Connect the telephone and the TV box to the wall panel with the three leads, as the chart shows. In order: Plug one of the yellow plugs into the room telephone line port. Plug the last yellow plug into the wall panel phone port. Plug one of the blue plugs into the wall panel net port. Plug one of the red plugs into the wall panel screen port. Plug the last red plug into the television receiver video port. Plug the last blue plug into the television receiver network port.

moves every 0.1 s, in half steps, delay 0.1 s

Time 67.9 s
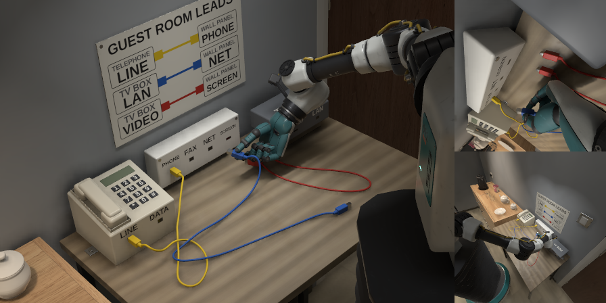C535 R484746602415502448497599510000t516537623i516558625m507545563r490543556l478542551e575671578

R480510517476546482500
R479510519477542486500
R473516527483530491500
R468518533490518495500
R471518530495510497500
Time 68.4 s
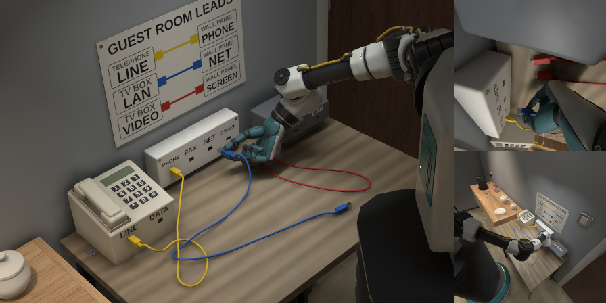C535 R478750609404506474508599493000t516537623i516558625m507545563r490543556l478542551e573677575

R479514521
R490506507
hold
R501500498
hold
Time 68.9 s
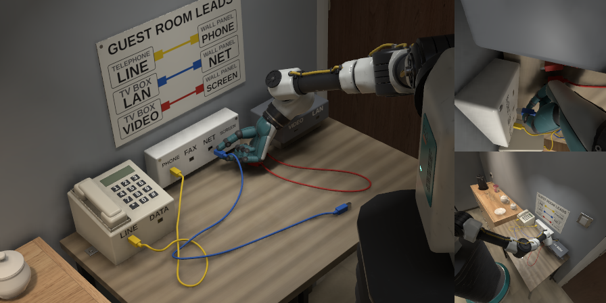C535 R475752613403507476509599492000t516537623i516558625m507545563r490543556l478542551e568682573

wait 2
Rt502524490i505475489
R501500496501502502500
R499500496500508500500
R499502496500512500500
R499502496500516500500
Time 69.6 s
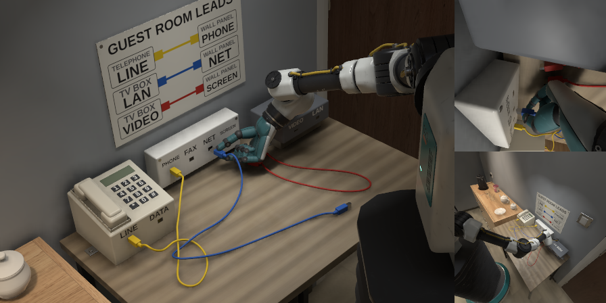C535 R474752613402508480510599491001t516536624i516558625m507545563r490543556l478542551e569682573

R498502494499512502500
R497500497499508502500
R496500499
R494500502
R494500502
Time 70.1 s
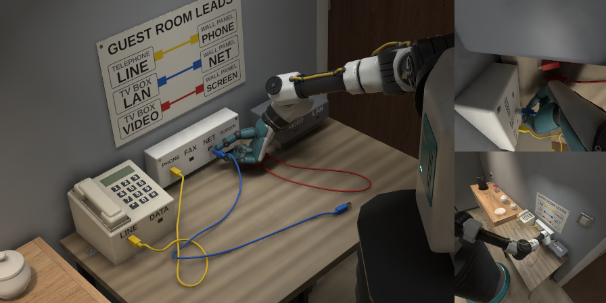C535 R474752614401509487510599490001t516536624i516558625m507545563r490543556l478542551e570682573

R495498504
R495496504
R493496504
R491494505
R491494505
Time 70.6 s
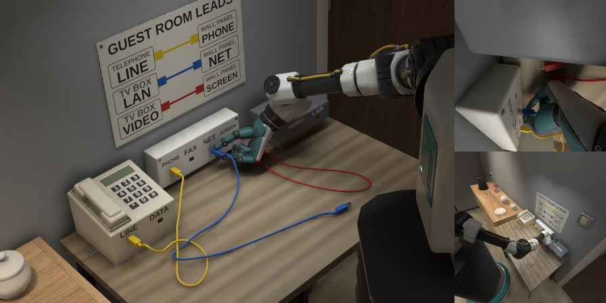C535 R473753615401508487510599490000t515536624i516558625m507545563r490543556l478542551e569683572

R491494505
hold
hold
R497496497t503518493i504481492
R500496494t501506498i501493498
